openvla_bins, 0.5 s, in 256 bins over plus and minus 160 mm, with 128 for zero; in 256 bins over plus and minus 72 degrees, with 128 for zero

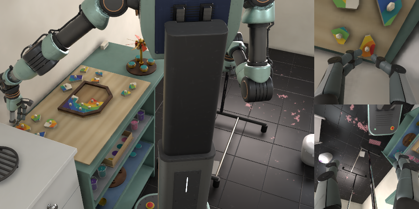R 315 -87 1675, -1 78 63, -99 6 -9, 126, tips 0 -75 146, 12 74 147, -12 74 147. L -622 69 1635, -8 74 67, -17 66 -74, 19, tips 0 19 145, 12 -18 147, -12 -17 147. Base. Camera 1955, 1 -78 -63

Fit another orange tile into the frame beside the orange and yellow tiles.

128 128 128 128 128 128 255 128 128 128 128 128 128 128 128 128 128 130 129 128 128 128 39 128 128 128 128 128 128 128 128 128 128 128 128
